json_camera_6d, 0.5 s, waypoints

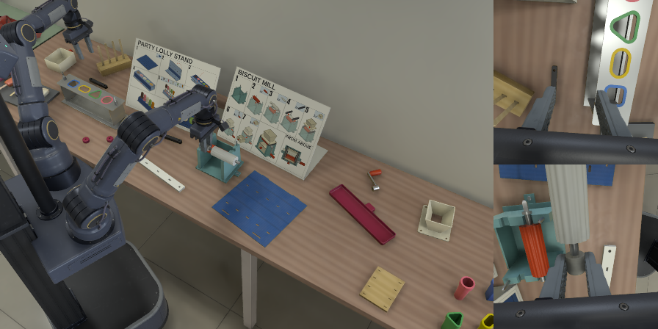R -143 -65 1750, -1 69 73, -55 60 -58, 20. L -680 -472 2083, 13 73 67, -54 62 -56, 47. Base. Camera 1468, -1 -66 -75
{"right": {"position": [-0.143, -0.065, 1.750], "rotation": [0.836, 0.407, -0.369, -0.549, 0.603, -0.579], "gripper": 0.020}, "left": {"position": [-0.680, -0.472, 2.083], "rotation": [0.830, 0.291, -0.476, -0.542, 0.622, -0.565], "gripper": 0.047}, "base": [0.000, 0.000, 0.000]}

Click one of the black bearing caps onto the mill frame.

{"right": {"position": [-0.142, -0.065, 1.750], "rotation": [0.836, 0.405, -0.370, -0.548, 0.603, -0.579], "gripper": 0.000}, "left": {"position": [-0.680, -0.471, 2.083], "rotation": [0.830, 0.292, -0.475, -0.542, 0.622, -0.565], "gripper": 0.047}, "base": [-0.008, 0.027, 0.002]}
